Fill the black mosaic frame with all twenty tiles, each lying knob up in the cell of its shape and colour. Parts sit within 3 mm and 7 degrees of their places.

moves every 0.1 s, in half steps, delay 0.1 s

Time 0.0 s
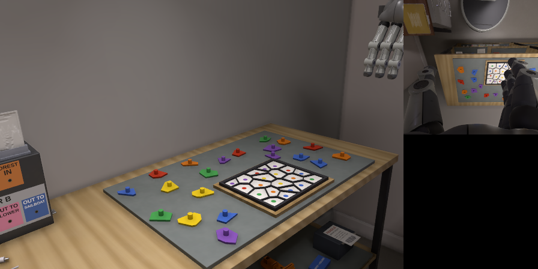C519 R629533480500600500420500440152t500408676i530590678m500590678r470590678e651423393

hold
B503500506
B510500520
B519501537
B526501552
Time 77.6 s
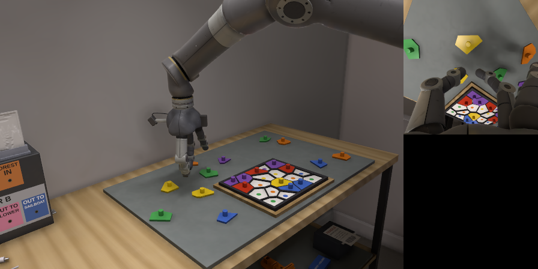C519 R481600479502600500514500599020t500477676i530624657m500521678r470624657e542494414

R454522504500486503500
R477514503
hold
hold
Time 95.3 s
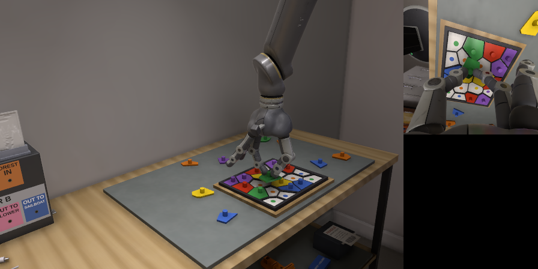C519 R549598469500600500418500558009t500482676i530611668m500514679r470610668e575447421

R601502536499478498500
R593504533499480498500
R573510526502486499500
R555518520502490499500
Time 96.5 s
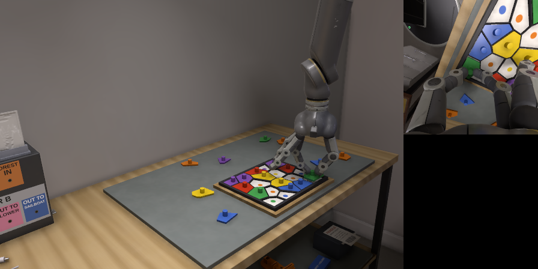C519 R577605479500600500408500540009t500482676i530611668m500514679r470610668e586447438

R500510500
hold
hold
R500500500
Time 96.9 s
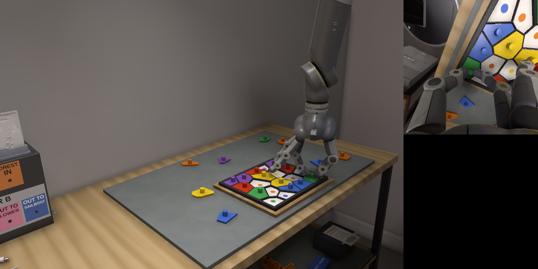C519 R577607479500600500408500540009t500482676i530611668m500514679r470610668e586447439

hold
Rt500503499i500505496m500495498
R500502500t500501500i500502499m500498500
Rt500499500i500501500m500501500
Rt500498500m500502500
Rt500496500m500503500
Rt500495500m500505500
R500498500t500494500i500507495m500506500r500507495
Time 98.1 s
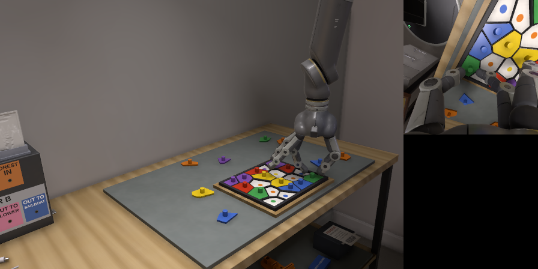C519 R578603481500600500407500536023t500475676i530616665m500522678r470619661e588445438

R539482574500442500500i500505496r500504497
R548490592500428500500i500505496m500499500
R550500593500426500500i500505495
R543510586500432500500i500504496
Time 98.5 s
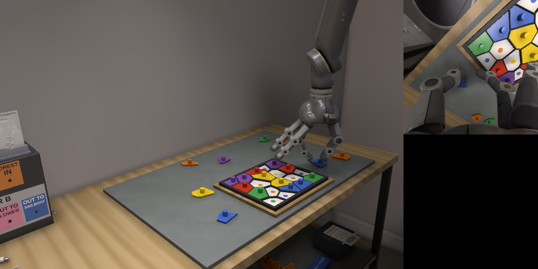C519 R587599498500600500401500489021t500477676i530621661m500521678r470624657e599447449

R534518565500448500500i500505496
R524520545503466500500i500503497
R510512522503484500500i500504496
Ri500502498
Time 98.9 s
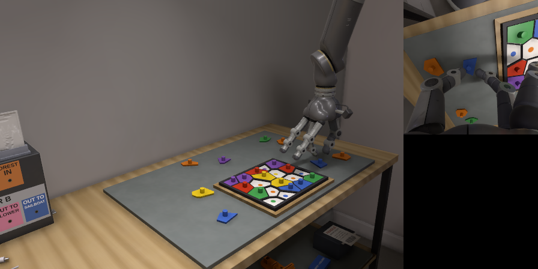C519 R593603511500600500410500456020t500477676i530623659m500521678r470624657e604451458

hold
R502500499500500500500
R500500500
R500500500
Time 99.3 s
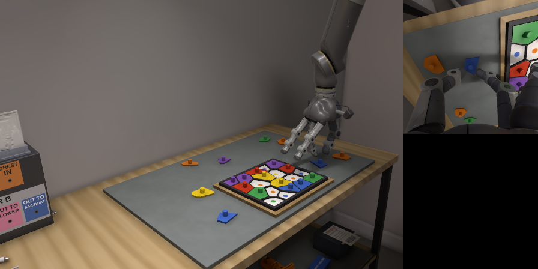C519 R594603511500600500411500455020t500477676i530625657m500521678r470624657e604451458

R499502498
R500514500e491508505
R500524500
R500526500
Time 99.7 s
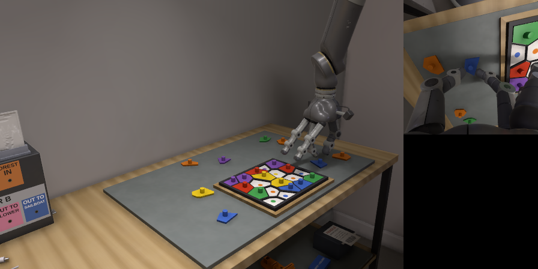C519 R594604511500600500411500455020t500477676i530625657m500521678r470624657e603452459

R500522500t500505500m500496500
R500514500t500506500
R500508500t500506500m500495500
Rt500506500m500495500
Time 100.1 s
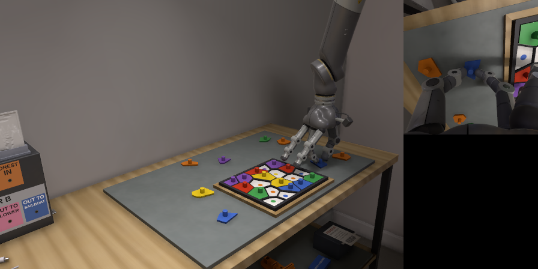C519 R593609511500600500411500455015t500480676i530625657m500518678r470624657e602455461

Rt500506500m500495500
Rt500503499i500498502m500497499r500499501
Rt500502498i500493506m500496498r500494505
Ri500493506r500493506
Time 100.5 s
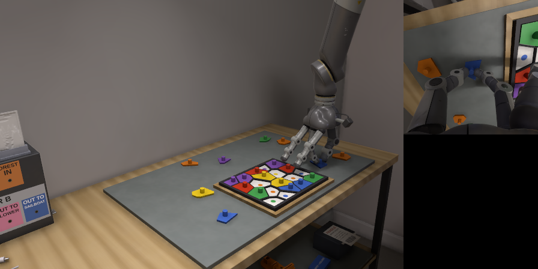C519 R593609511500600500411500455009t500484677i530624658m500517679r470624658e602455462

Ri500493506r500492506
Ri500494505r500493505
Rr500494504
Ri500499501r500496503
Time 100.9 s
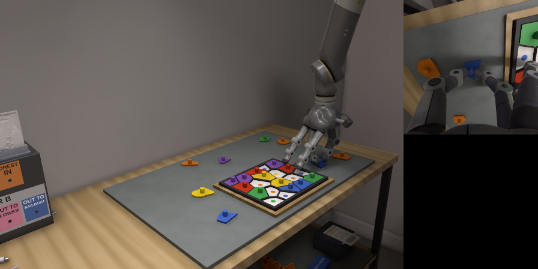C519 R593610511500600500411500455010t500483676i530616665m500516678r470614665e602455462

R500498500
R500494500
R500480500500502500500i500501499r500499501
R499466498500506500500
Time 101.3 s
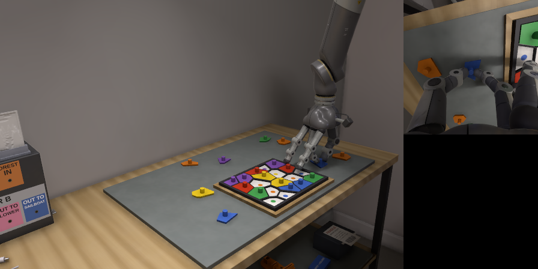C519 R594609511500600500410500455010t500483676i530616665m500516678r470612667e603454460

R494460492500522500500
R488462489500540500500
R482472484500560500500
R480482478500574500500
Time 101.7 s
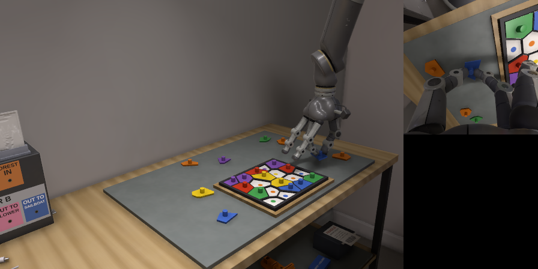C519 R592600509500600500403500477009t500483676i530613667m500516678r470611668e600449453

R477490478500582500500e450498463
R476494476499588498500e445502464
R474498475499590498500e452504466
R474500475500588500500e454506465
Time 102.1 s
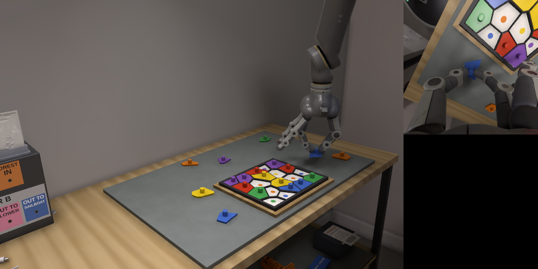C519 R587598505500600500406500533010t500483676i530613667m500516678r470611668e592449447

R476500473500588500500e453508464
R474500475500588500500e454510462
R476502476500588500500e453512461
R477502475500590500500e453514458
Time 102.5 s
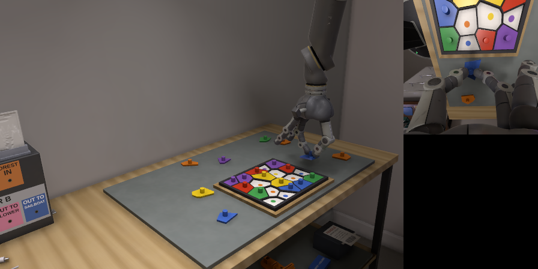C519 R581598498500600500455500590009t500483676i530613667m500516678r470611668e579451437

R474500475500590500500e455516457
R474500475500588500500e455518457
R477502478500582500500e458518457
R480506478500574500500e461522462
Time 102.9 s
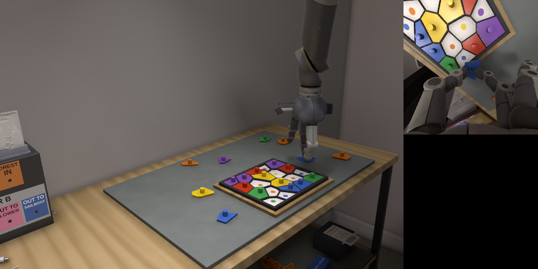C519 R575598493500600500523500597009t500483676i530613667m500516678r470611668e569455427

R483510483500560500500e467522472
R488516489500544500500e472522484
R493524495501526502500e480522498
R497528497501512502500
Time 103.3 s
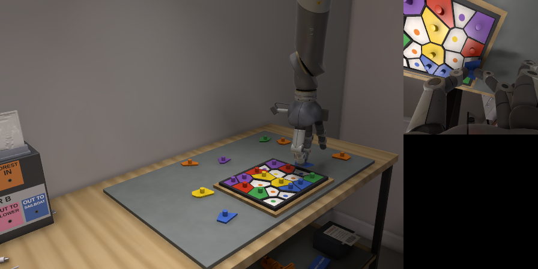C519 R572601489500600500560500580009t500483676i530613667m500516678r470611668e563460423

R500518497
hold
R500498500500500500500
hold
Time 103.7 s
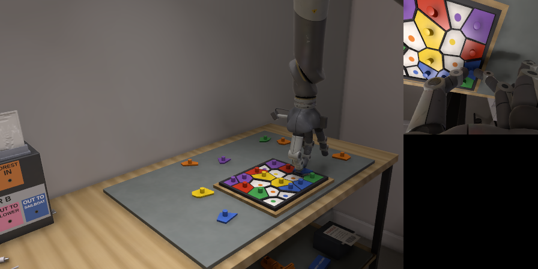C519 R572605489500600501563500578009t500483676i530613667m500516678r470611668e562461424

hold
R500504500500502500500
R498508501498504501500
R498510501
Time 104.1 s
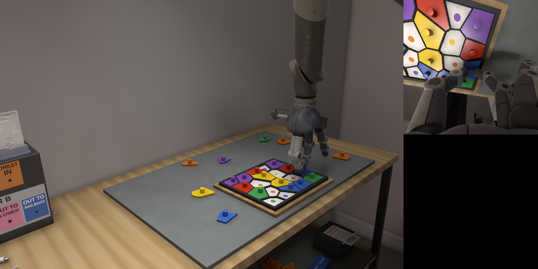C519 R572605489500600500564500577009t500483676i530613667m500516678r470611668e561462425

R500510500
hold
hold
R500502500
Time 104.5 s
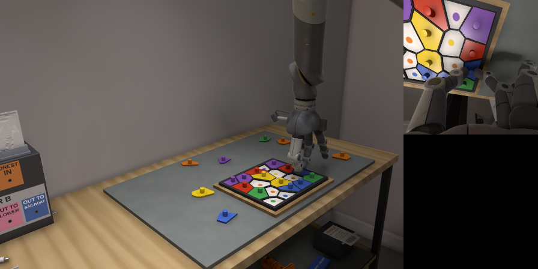C519 R572607489500600500564500577009t500483676i530613667m500516678r470611668e561463425

hold
Rt500501500i500503498
R500502500i500501499m500499500
Rt500499500i500499500m500501500
Rt500498500i500499501m500502500
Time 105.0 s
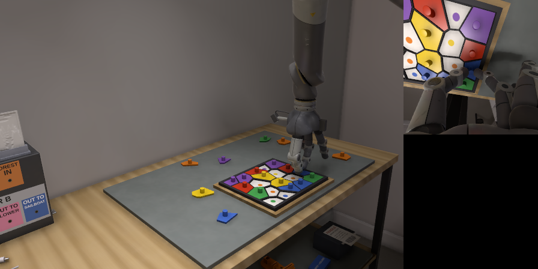C519 R572607489500600500564500577010t500483676i530614666m500517678r470611668e561463425

Rt500496500m500503500
Rt500496500m500503500
R500498500t500496500
R501486502t500498500m500503500
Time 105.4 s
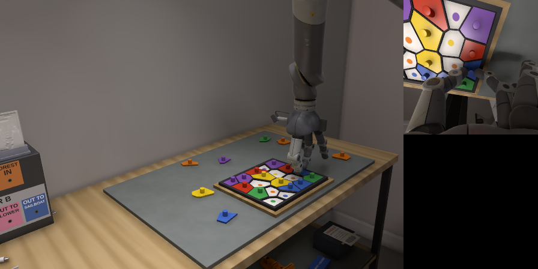C519 R572607489500600500564500577016t500480676i530613666m500519678r470611668e561463425

R499474508t500498500i500503498m500501500r500504497
R497470528i500507494r500508494
R493472552502502499500i500507494r500510492
R488480577i500505496r500509493
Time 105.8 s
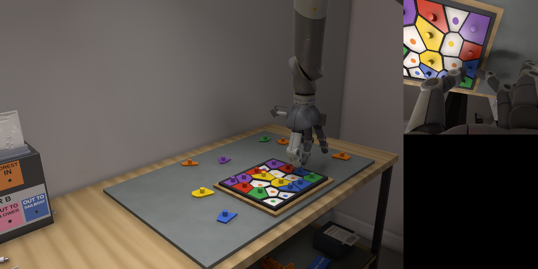C519 R571601493500600500564500576019t500478676i530616665m500521678r470616664e562462426

R485486597500502500500i500505496r500506495
R487492608i500505496r500504497
R486496614500502500500i500505495
R484498613i500504496
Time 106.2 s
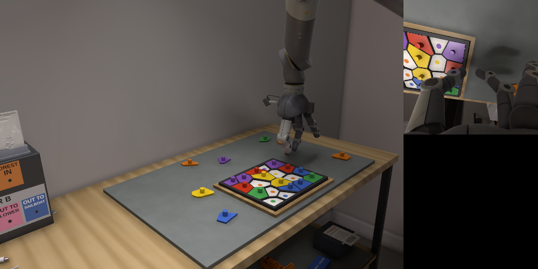C519 R569599512500600500565500576020t500478676i530620661m500521678r470624658e562468435

R484500613501502502500i500504496
R484500613501502502500i500503497
R485500615501504502500
R485502609e524574571
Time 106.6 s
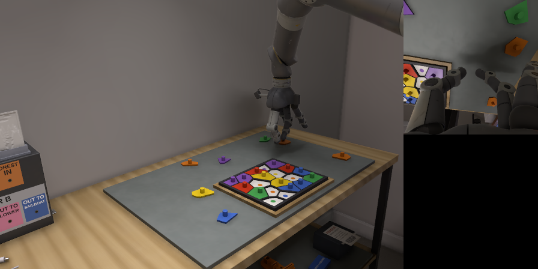C519 R565598537501600499567500575020t500478676i530620661m500521678r470625657e564481451

R486502604i500503497e532574569
R484506592504502502500i500506495
R487510580
R488512568i500505496
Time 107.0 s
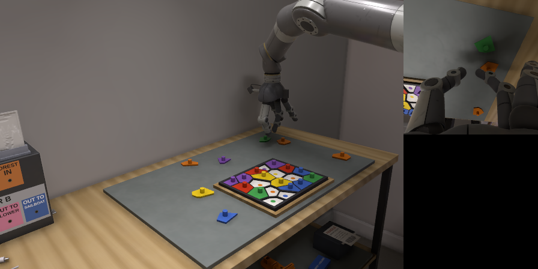C519 R562599560501600499568500573020t500478676i530619662m500521678r470625657e571498468

R491516556i500503497
R493518539501502502500
R497512518
hold
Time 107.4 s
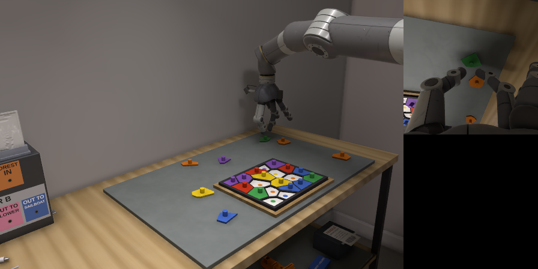C519 R560603572501600499569500573020t500478676i530624658m500521678r470625657e582513478

R497498500
hold
R498504501
R498516501
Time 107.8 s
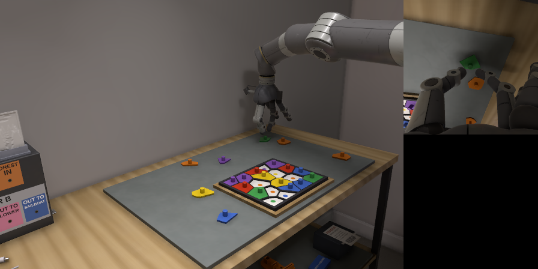C519 R560603573500600500569500572020t500478676i530625657m500521678r470625657e583514479

R497526500
R498526501
R500522500t500504500m500495500
R502512499
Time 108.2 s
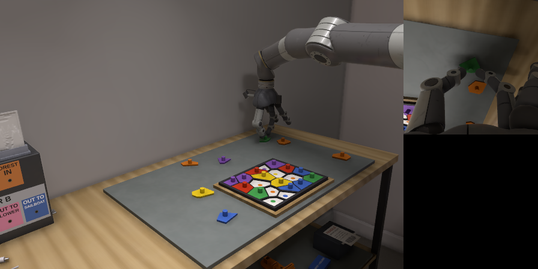C519 R559608573500600500569500572020t500478676i530625657m500521678r470625657e584517480

R500504500t500504500m500495500
Rt500504500m500495500
Rt500504500m500495500
Rt500501500m500498499
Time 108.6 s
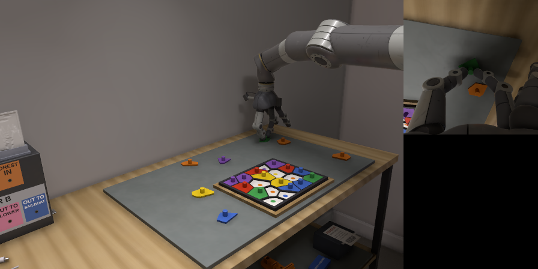C519 R559609573500600500569500572010t500482676i530625657m500515679r470625657e584518480

Rt500502499i500495504m500496498r500497502
R500502500i500493506r500495504
Rt500504499i500493506m500494498r500494505
Ri500493506r500492506
